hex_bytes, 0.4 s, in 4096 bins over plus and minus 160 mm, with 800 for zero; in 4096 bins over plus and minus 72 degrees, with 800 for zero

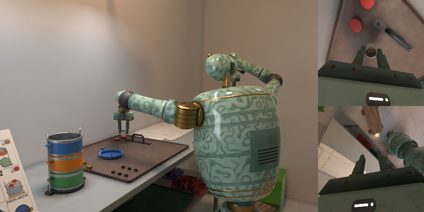R 464 154 1748, 0 100 -1, 49 -1 -87, 36. L -208 384 1592, -1 100 -1, 98 1 -18, 34. Base. Camera 462, 0 14 99, 100 -1 0

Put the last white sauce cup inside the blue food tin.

800800800800800800ACB4B16B847B7F97FB5EFB43800800800
